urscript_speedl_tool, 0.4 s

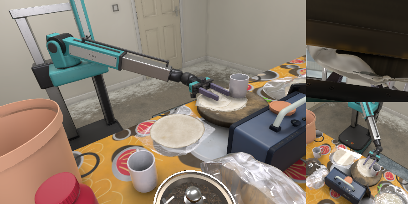R 271 435 753, 47 1 -88, 88 0 47, 58. Camera 1246, -6 50 87, 99 12 0

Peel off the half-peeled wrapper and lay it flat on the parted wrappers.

speedl(in_tool([0.031, 0.014, -0.002, 0.18, -0.03, 0.00]), a=5)
rq_move(139)
